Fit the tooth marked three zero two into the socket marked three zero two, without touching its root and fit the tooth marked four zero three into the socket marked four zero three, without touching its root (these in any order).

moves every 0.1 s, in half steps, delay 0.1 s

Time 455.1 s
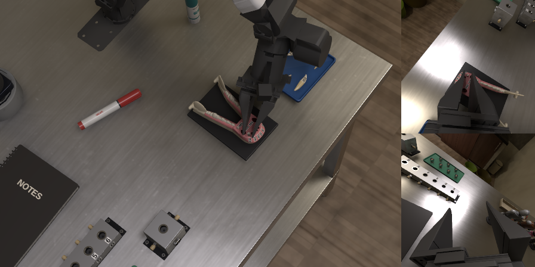C567 R388763288572555457487450414075 L502778367475572436406497533015

L515438552514518477500
L537448583530526460500
L555474609545534449500
L562498626559546445500
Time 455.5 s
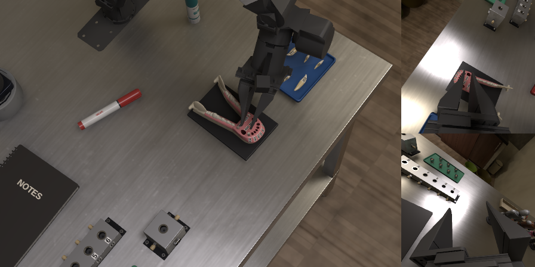C567 R388763288572555457487450414075 L505772371476577440407501538015

L559512631567556445500
L557522631573564449500
L558538627573566458500
L561554622573564466500
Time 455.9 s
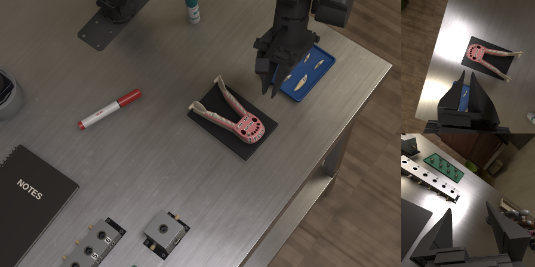C567 R388763288572555457487450414075 L514769383490591460416514553015

L563568609565556473500
L560576591552546478500
L543578575538532489500
L522578560526522497500
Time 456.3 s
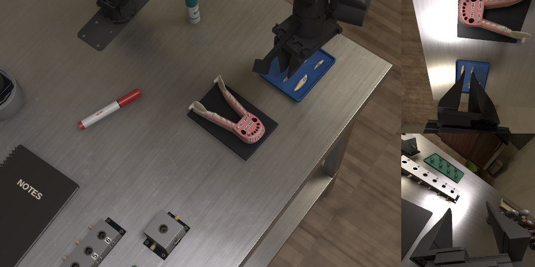C567 R388763288572555457487450414075 L522777397498600491435506576015

L512566542517512501500
L503554530
hold
hold
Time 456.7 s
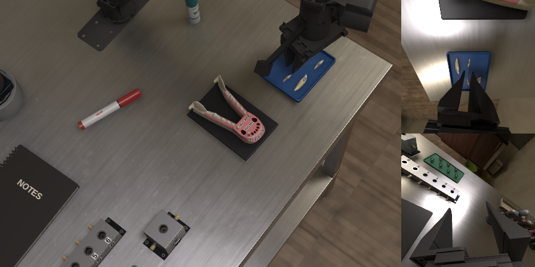C567 R388763288572555457487450414075 L524783402499600498440501580015

L500528513
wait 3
L497524511
hold
hold
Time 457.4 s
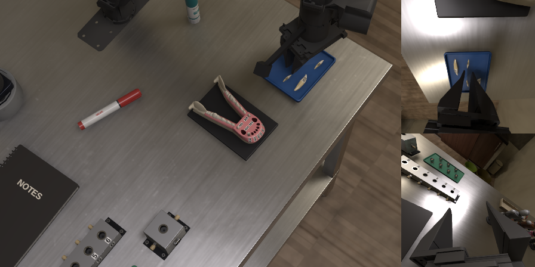C567 R388763288572555457487450414075 L524784402499600498440501580015

L497532505499500504500
L498538499495500506500
L497546497
L497548497495500506500
L495546497495500506500
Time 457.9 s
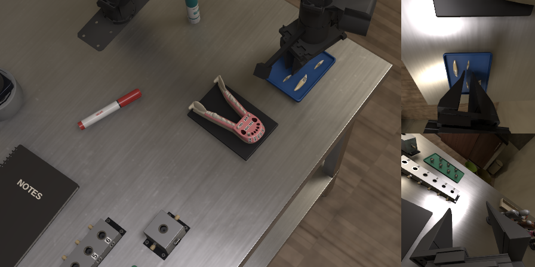C567 R388763288572555457487450414075 L524786402499600498440501580015

L493540498
hold
L496526499497500505500
hold
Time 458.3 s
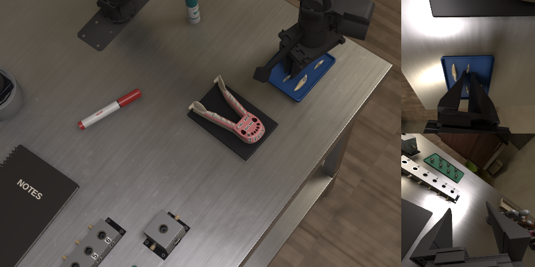C567 R388763288572555457487450414075 L524789402499600497440502580015

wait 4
L502510501500500500500
L509502504503500495500
L511500503
hold
L511500503503500495500
hold
L509498504
L506498500501500498500
L504496499499500498500
L503496497
hold
L504496499
hold
hold
L504496499499500498495
hold
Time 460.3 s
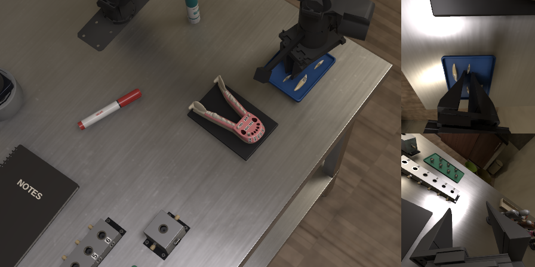C567 R388763288572555457487450414075 L524789402500600497440502580010

hold
hold
L504496499499500498497
hold
hold
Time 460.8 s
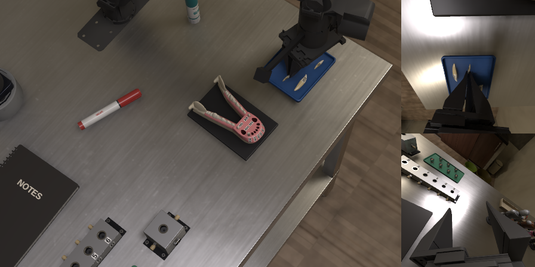C567 R388763288572555457487450414075 L524789402500600497440502580004

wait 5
L507480502499498496500
L508464506498492494500
L507462508501470496500
L505460509503442497500
L511460509503416495500
L515462508500396494500
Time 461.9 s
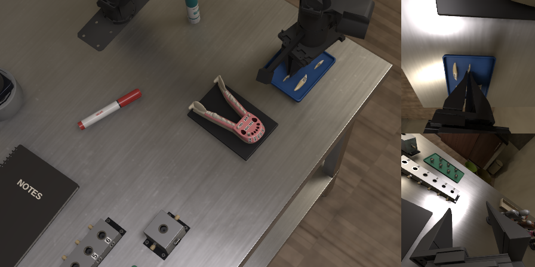C567 R388763288572555457487450414075 L525787402500600497430502571004

L512472511500388494500
L507482510499386496500
L501490504499396496500
L497498497501410496500
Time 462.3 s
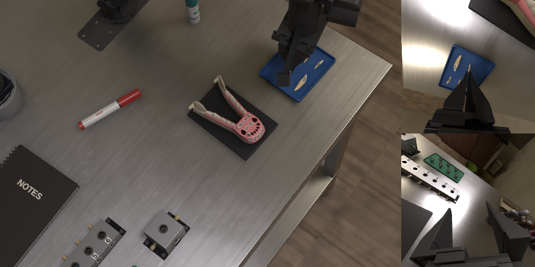C567 R388763288572555457487450414075 L524785403500600498406501534004

L493516498504434499500
L492536500505456503500
L494536502505474503500
hold
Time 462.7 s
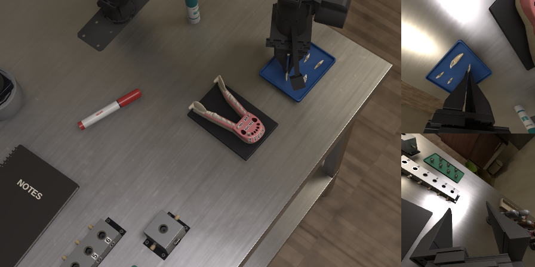C567 R388763288572555457487450414075 L522788403498600499400498509004

hold
hold
hold
hold
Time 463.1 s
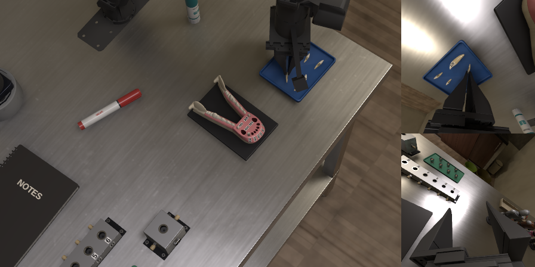C567 R388763288572555457487450414075 L522788402499600499400499506004

hold
hold
hold
L497520505505500503500
L496526509506500505500
L496528509
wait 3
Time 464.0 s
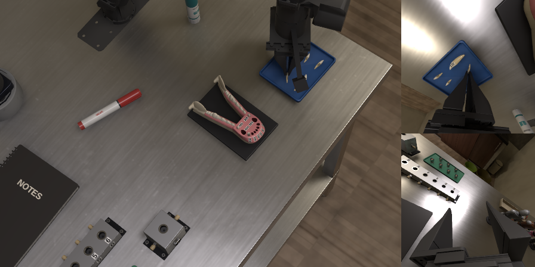C567 R388763288572555457487450414075 L522789403498600499400498506004

L499514504502500501510
L501506502
L500504500502500499500
L500502500
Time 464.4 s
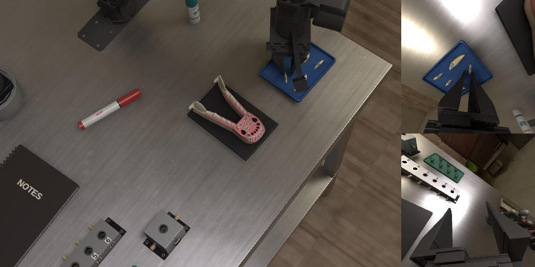C567 R388763288572555457487450414075 L522789403498600499400498506014

L502486501501500498500
L506470500499500496500
L506460500497498497500
L508452498493500496500
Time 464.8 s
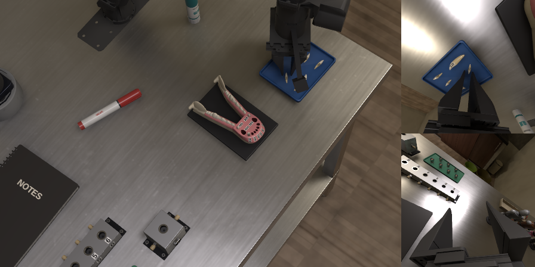C567 R388763288572555457487450414075 L522789403498600499400498506014

L507444494488514495500
L501444489486532496500
L495458491481552499500
L493474492475572501500
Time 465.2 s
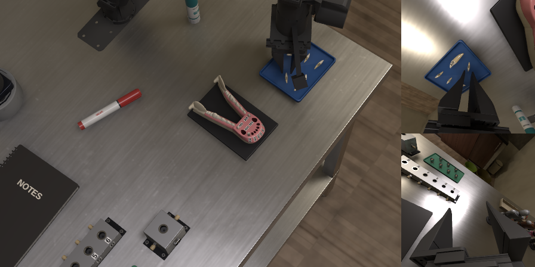C567 R388763288572555457487450414075 L522785403497600497401498513014

L493482496471586500500
L493488498468598499500
L493494498465604496500
L493494498464608492500
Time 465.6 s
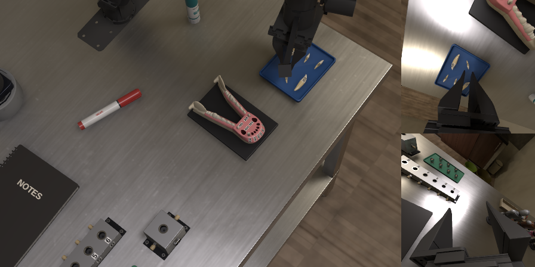C567 R388763288572555457487450414075 L522782403497599487412503547014

L493492496463610486500
L496490495461610480500
L504492493459610474500
L512496492459610468500
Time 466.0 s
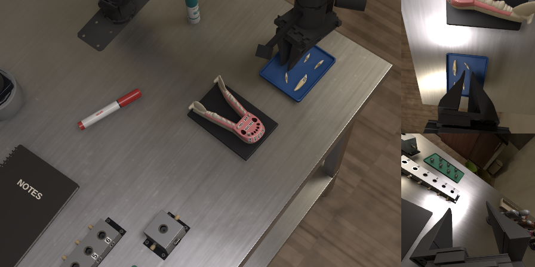C567 R388763288572555457487450414075 L522781402495597475442518579014

L515500494458610464500
L515500494459608460500
L511490495459606454500
L507480496458604448500
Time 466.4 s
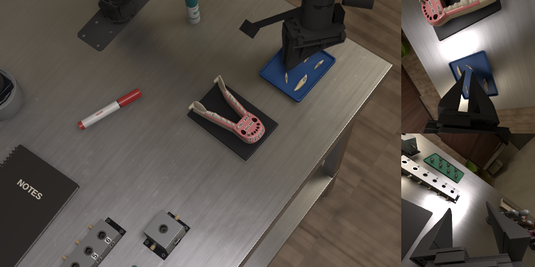C567 R388763288572555457487450414075 L522780402494593463485536592014

L509478495458604443500
L511478495457602440500
L510478493458600435500
L508478493457598433500
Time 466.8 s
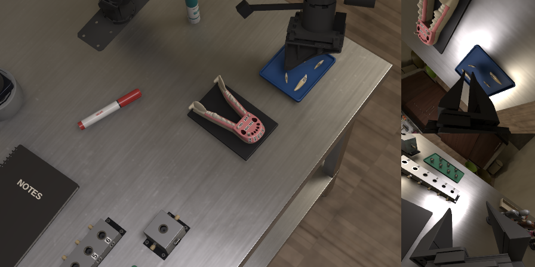C567 R388763288572555457487450414075 L523780402494588453526547584014

L510478491459596431500
L512480490458594427500
L514482490458592423500
L516484489458590421500
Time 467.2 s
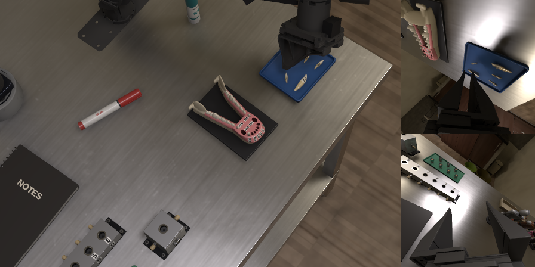C567 R388763288572555457487450414075 L523780401494580441572545553014

L516482489459588416500
L519482488458584414500
L514484490461576418500
L510488493463566425500
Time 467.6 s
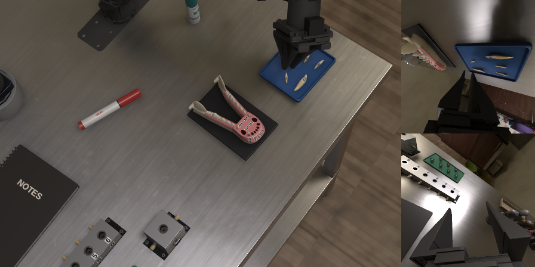C567 R388763288572555457487450414075 L523780401494573432594527522014

L505494494470552440500
L503498495476538455500
L505496494
hold
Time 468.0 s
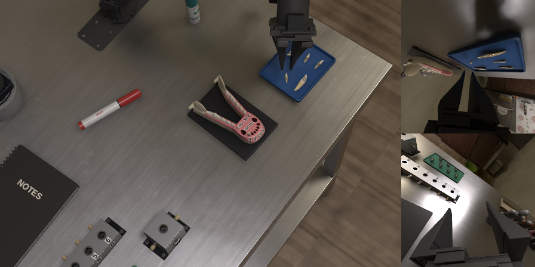C567 R388763288572555457487450414075 L522782401494567426600506497014

hold
hold
hold
L503484497
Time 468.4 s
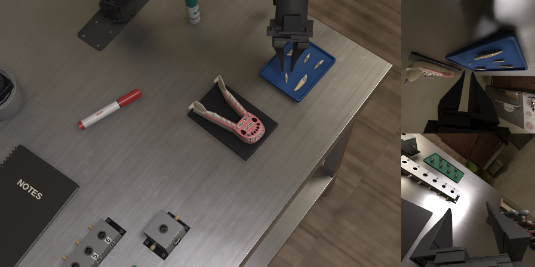C567 R388763288572555457487450414075 L522783401494566425600501493014

hold
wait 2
L499506496493500498500
L496526495494498502500
L494536495495496504500
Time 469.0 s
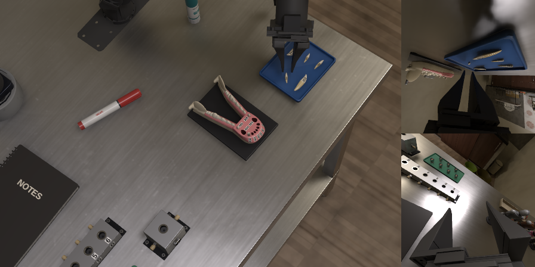C567 R388763288572555457487450414075 L522783401494566425600501493014

L493536496
L493532496495496506500
L493528496
hold
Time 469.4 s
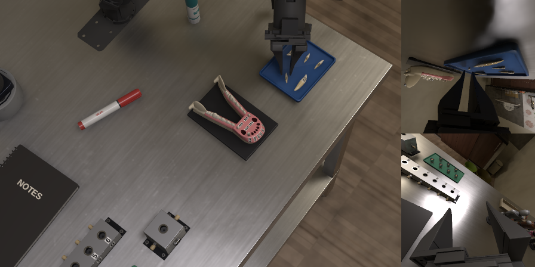C567 R388763288572555457487450414075 L522786401495566425600500494014

hold
hold
hold
L493516496
hold
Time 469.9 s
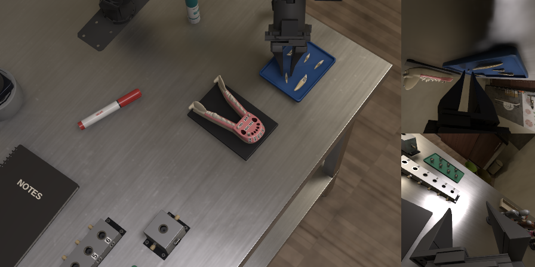C567 R388763288572555457487450414075 L522787401496566425600500494014

hold
L496508495500502500500
L502502493505504494500
L504500493507504494500
L505500496
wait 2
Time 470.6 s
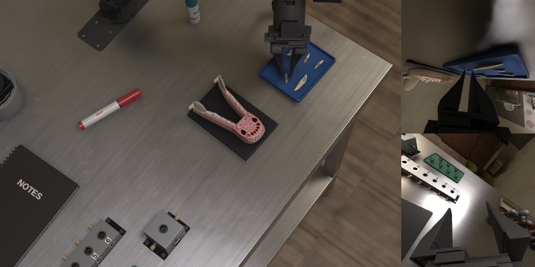C567 R388763288572555457487450414075 L522787400495566425600499493014

L506500505
L504500505503500497500
L504500505
hold
hold
L500498500502500499500
L498496494499502498500
hold
hold
L499496498
L502496499500500500500
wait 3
L503500503502500499500
L504502505504500499500
hold
hold
L504502505506500498500
hold
L504502507
hold
hold
L502498501502500499500
L501496498500500500500
hold
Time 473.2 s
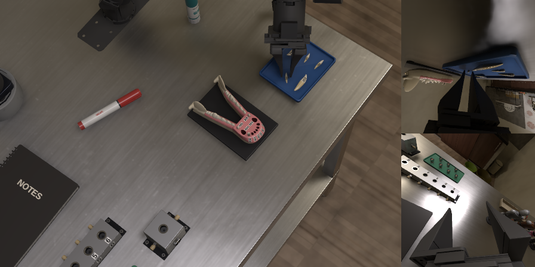C567 R388763288572555457487450414075 L522787400495567426600499493014

L501496498
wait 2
L501496498500500500496
hold
L501496498500500500497
hold
L501496498500500500497
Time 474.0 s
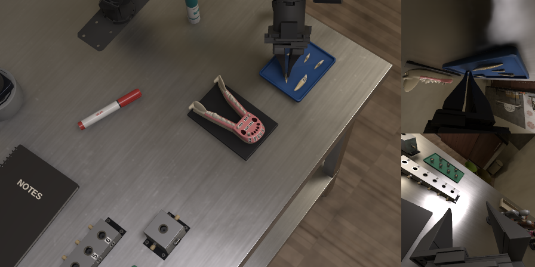C567 R388763288572555457487450414075 L522787400495567426600499493005

hold
hold
L501496498500500500509
hold
